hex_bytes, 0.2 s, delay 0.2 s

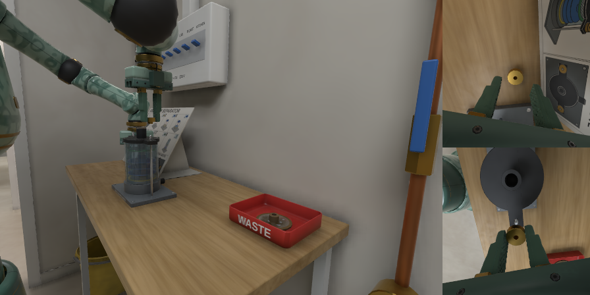R -188 11 605, 0 100 1, 69 0 73, 26. L -300 184 809, 1 100 -1, 94 0 33, 42. Base. Camera 240, 0 14 99, 100 -3 0

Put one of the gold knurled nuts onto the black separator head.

7F28028A0800800800FFC8008008008008008009DC800800800
